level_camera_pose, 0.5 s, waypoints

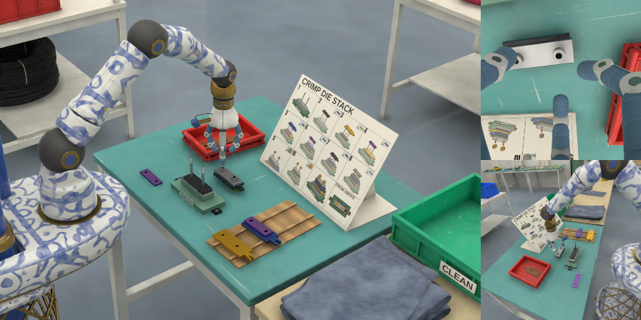R -38 1180 1856, 0 100 -3, 2 3 100, 56, tips 0 -55 146, 23 14 147, -23 13 147. Base. Camera 1279, 1 55 84, 100 -1 0
R490795714500600497502503600056t500500500i500500500m500500500 B500500500

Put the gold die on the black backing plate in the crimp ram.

R497799665499600499551502586056t500499500i501500500
